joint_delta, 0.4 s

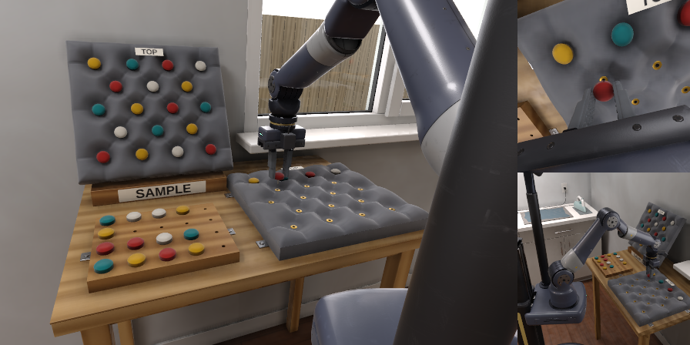R joints -21 51 67 0 62 0, 570 200 56, 0 0 -100, 36 -93 0, 28. Torso joints 542. Base. Camera -195 273 359, 93 -2 -37, -1 -100 5

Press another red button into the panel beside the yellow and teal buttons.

R499521508500470501493 B500500500
